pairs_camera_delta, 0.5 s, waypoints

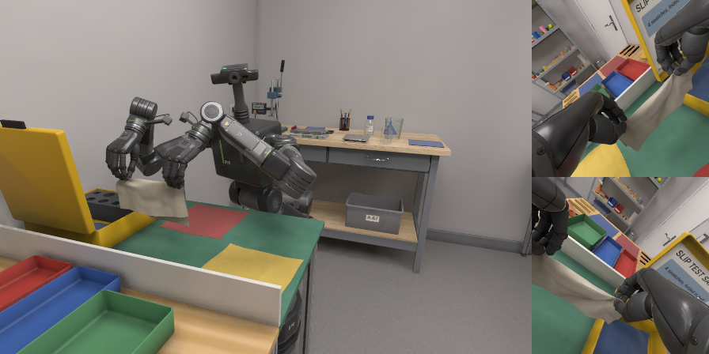R -421 -4 1019, -4 97 22, -32 20 -93, 0, tips 16 45 122, 20 59 125, 4 58 125, -12 53 121, -28 55 109. L -263 15 966, -17 93 32, 59 -16 79, 0, tips 16 -45 122, 21 -58 125, 4 -57 123, -12 -54 122, -27 -56 109. Base. Camera 1307, 2 -96 -29

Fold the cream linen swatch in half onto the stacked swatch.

R: position x=-57 y=-7 z=+20 rotation rx=+0.0 ry=+0.1 rz=+0.0 thumb thumb_x=+1 thumb_y=+12 thumb_z=-5 index index_x=+0 index_y=-10 index_z=-3 middle middle_x=+1 middle_y=-5 middle_z=-3 ring ring_x=+0 ring_y=+0 ring_z=+0 little little_x=+0 little_y=+0 little_z=+0 | L: position x=-56 y=-7 z=+19 rotation rx=-0.1 ry=+0.0 rz=-0.1 thumb thumb_x=+1 thumb_y=-12 thumb_z=-5 index index_x=-1 index_y=+11 index_z=-4 middle middle_x=+0 middle_y=+0 middle_z=+0 ring ring_x=+0 ring_y=+0 ring_z=+0 little little_x=+0 little_y=-1 little_z=+0 | base forward=+0 left=+0 turn_left=+0.0
